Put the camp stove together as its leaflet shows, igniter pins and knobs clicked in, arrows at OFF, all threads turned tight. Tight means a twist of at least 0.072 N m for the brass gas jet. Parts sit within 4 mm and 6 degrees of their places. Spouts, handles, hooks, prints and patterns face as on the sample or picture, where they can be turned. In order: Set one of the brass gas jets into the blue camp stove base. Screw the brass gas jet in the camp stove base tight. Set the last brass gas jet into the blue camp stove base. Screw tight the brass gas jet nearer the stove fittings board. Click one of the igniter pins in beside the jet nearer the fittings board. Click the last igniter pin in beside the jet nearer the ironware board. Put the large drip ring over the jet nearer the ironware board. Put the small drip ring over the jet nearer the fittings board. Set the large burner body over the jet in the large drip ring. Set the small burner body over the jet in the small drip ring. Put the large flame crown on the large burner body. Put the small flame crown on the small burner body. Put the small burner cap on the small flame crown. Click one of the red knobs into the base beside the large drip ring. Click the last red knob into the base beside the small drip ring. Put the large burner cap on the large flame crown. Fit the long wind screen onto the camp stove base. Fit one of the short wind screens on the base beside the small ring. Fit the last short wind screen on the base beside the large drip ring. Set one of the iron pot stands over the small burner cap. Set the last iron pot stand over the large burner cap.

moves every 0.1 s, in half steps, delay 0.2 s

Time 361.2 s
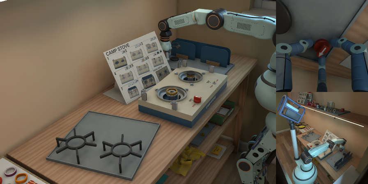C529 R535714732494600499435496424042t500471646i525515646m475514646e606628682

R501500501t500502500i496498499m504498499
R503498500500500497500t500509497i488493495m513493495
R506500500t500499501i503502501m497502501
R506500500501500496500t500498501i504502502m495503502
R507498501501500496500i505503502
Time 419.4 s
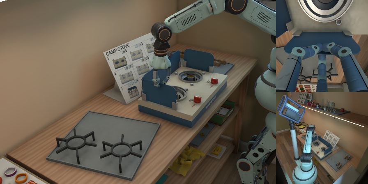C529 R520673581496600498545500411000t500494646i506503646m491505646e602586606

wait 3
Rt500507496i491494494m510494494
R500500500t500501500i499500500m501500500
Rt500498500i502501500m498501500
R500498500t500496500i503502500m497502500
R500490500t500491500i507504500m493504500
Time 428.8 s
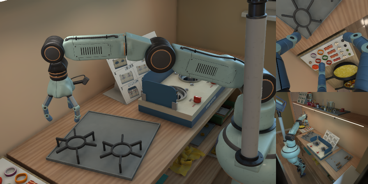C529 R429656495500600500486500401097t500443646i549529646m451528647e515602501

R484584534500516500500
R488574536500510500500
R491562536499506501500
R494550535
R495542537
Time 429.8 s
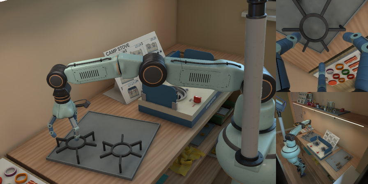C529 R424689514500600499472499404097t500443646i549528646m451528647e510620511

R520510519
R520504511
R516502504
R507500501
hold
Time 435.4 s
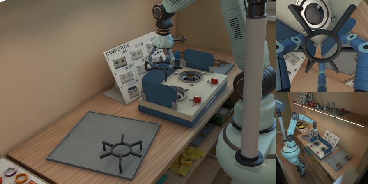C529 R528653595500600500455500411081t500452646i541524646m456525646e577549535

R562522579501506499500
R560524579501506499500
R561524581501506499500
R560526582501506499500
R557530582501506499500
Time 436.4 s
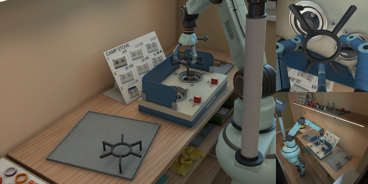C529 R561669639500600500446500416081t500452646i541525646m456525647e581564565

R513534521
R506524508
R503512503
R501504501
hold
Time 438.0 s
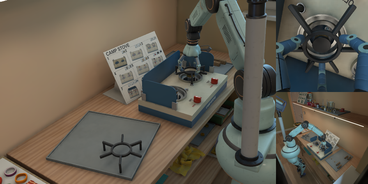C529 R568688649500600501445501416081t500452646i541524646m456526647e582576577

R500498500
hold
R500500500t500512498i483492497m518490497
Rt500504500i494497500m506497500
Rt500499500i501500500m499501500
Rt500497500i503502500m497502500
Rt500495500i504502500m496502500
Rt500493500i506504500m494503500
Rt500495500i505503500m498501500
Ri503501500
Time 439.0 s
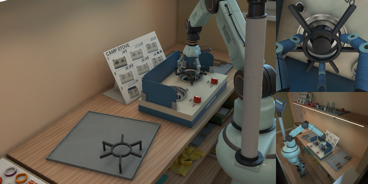C529 R567689649500600501445501416088t500449646i544526647m453527647e582576578

hold
hold
R500496500
R500486500
R500476497t500499500i501501500
R496462490
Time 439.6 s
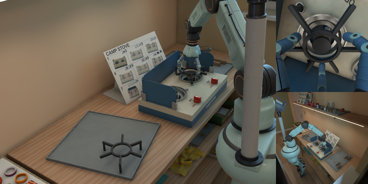C529 R567689649500600501445501416096t500444646i549528647m451528647e582576577

R488452480
R475444462500502500500
R465444447499506501500
R456444433499508501500
R452450426499510499500
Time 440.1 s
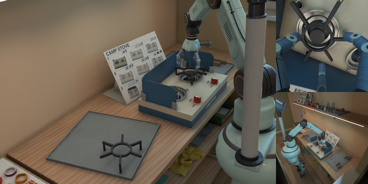C529 R565677644500600502445501417098t500443647i549528647m451528647e582569571

R450452422499514499500
R449458423499518501500
R447462422499518501500
R447466419497518500500
R449470418497518500500
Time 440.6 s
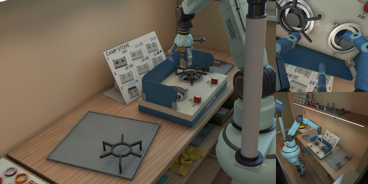C529 R553665626500600502436502423098t500443646i550529647m451528647e579556553

R446474418499520501500
R445480416499520501500
R445486416497518500500
R443494415497518500500
R444502413500520500500
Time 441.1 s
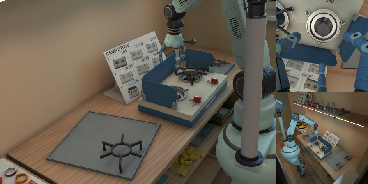C529 R537656601500600502422501437098t500443646i550529647m451528647e579549537

R446508415500520500500
R443510415499518501500
R443514415497518500500
R446516415497520500500
R445518416499520501500
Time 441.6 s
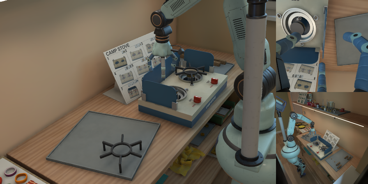C529 R523656579501600502413502451098t500443646i550529647m451528647e577547528

R445518416499518501500
R446520415499518501500
R445522416499520501500
R445524416499520501500
R445526416499518501500
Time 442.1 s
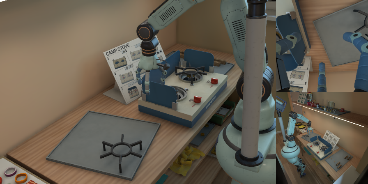C529 R508660555501600501405502467098t500443646i550529647m451528647e571548523

R446528418499518501500
R446530418499520501500
R446534420499518501500
R447540422499516501500
R450548425499514501500
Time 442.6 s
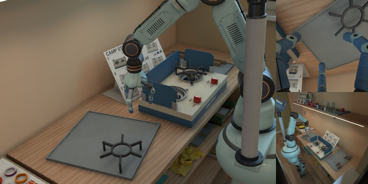C529 R492668530501600501401501487098t500443646i550529647m451528647e560552518

R455554429499512501500
R462558441499508501500
R472556460499504501500
R483550475
R491542486499502501500
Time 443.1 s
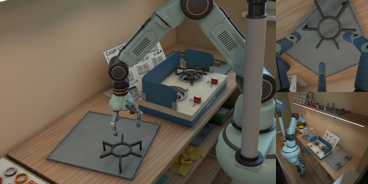C529 R479682510501600501400501500098t500443646i550529647m451528647e544562512

R497528494
R499516499
hold
hold
hold
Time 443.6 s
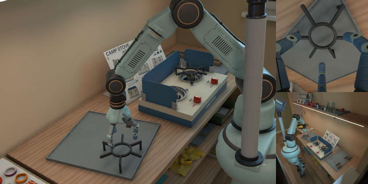C529 R477692506501600501400501501098t500443646i550529647m451528647e538567510

R501512499
R500528497499500501500
R499540499
R500546500
R500544500
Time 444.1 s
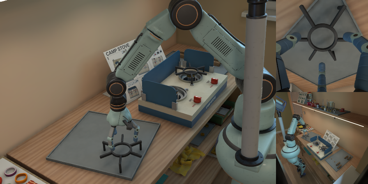C529 R477695506500600500400500501098t500443646i550529647m451528647e537569510

R500534500t500505500i496498500m504497500
R500522500
R500514500i496498500m504498500
Rt500502500i496497500m504498500
Rt500502500i496497500m504498500
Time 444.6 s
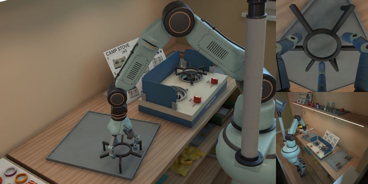C529 R477705505500600500400500501091t500447647i547527647m454526647e532574510

Rt500504500i496497500m501500500
Rt500505500i499500500
Rt500501500i498500500m502499500
Rt500506500i490495499m511494499
R500500500t500513498i481489497m519489497
Rt500518497i477486495m524486495
R500498500
R500488500
R500474500i477488495
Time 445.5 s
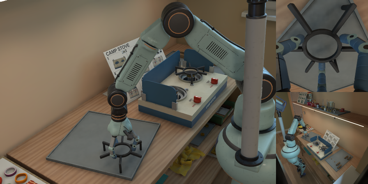C529 R477706505500600500400500501082t500451646i542524647m457525647e531574510

R501456501
R504440504
R507424513
R513414521
R520410531
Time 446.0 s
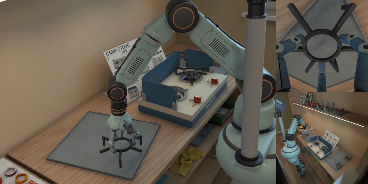C529 R477697506500600500400500501082t500451646i543524647m457524647e536569510

R528412540
R532416550
R537424557
R541430564
R542436568
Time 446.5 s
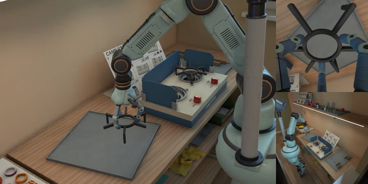C529 R482676514499600500400499501082t500451646i542524647m457524647e552557514

R545440571
R547444573
R547446575
R547450575500502500500
R550454578m523488495
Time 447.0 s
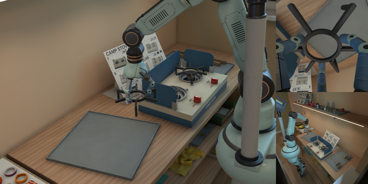C529 R494658533499600500400499501082t500451646i542524647m457524647e568548519

R551458580501502499500
R551466582
R553474584
R553484584501502499500
R554490585
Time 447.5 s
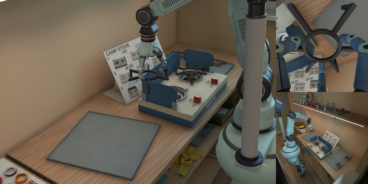C529 R509645557499600499400499502082t500452646i542524647m457525647e579545521

R554498585
R554508588501502499500
R553522584
R550536581
R545552574
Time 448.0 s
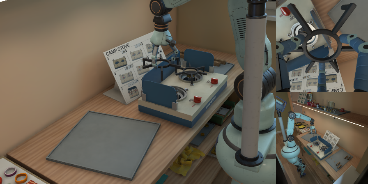C529 R522643578499600499400499503082t500452646i542524647m457525647e582545526

R539566563503502500500
R531578549
R522586535
R515586522500502500500
R507574513
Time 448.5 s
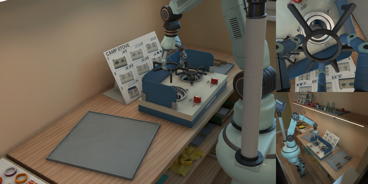C529 R535659599499600499400499505082t500452646i542524647m457525647e577550538

R503558506i476489495m523488495
R501544501
R500526500
R500512500
R501502499
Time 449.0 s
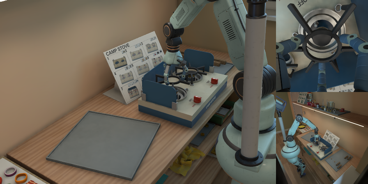C529 R537678603499600499400500506082t500452646i542524647m457525647e572556549

hold
R499498499
hold
R500498500
hold
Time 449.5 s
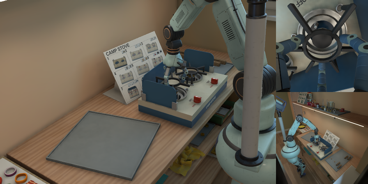C529 R537680602499600499400499506082t500452646i542525647m457525647e571557549

hold
R499512501501500499500
R499528501
R499530501
R501524501
R500516500
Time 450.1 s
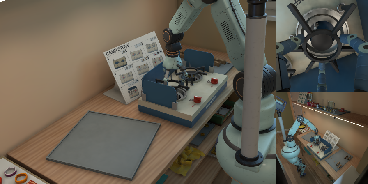C529 R537685603500600500400500506082t500452646i542525647m457525647e570559551

R500512500
R500504500
hold
hold
R500500500t500512498i482491497m518491497
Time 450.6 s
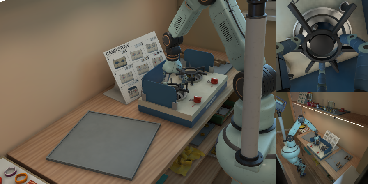C529 R537688603500600500400500506082t500452646i542525647m457525647e568561554

Rt500504500i494497500m506497500
Rt500499500i501501500m499501500
Rt500497500i503502500m497502500
Rt500495500i504502500m496502500
Rt500493500i505503500m495503500
Rt500495500m497502500
Rt500498500i502501500
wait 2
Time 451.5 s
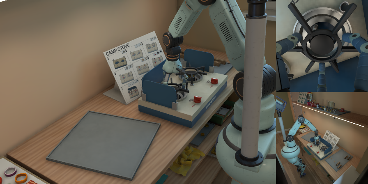C529 R537688603500600500400500506096t500444647i548528647m451528647e568561554

R500498500
R500488500
R501478499
R505466491
R510458484
R516444477
R521436470
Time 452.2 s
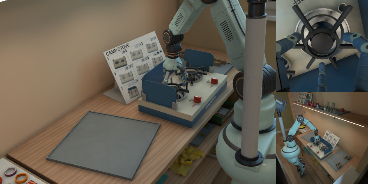C529 R538684602500600500400500506096t500444647i549528647m451528647e570558551

R525428466
R523426464
R522434468
R519446471
R514458480
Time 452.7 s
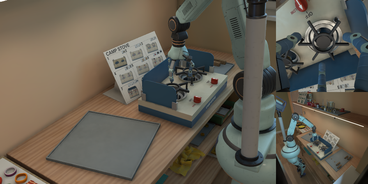C529 R543666594500600501400500506096t500444647i549528647m451528647e580549536

R508468486
R505480491
R504490496
R501496499
hold
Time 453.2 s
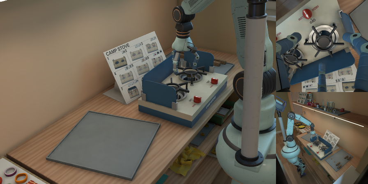C529 R547655589500600500400500506096t500444647i549528647m451528647e586545527

hold
hold
hold
hold
hold
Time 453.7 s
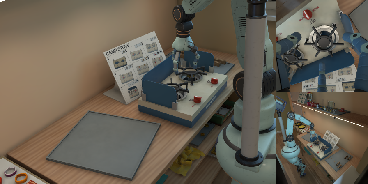C529 R547654589500600500400500506096t500444647i549528647m451528647e586544527

hold
hold
hold
hold
hold
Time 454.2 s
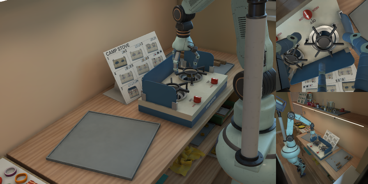C529 R547655589500600500400500506096t500444647i549528647m451528647e586545527

done
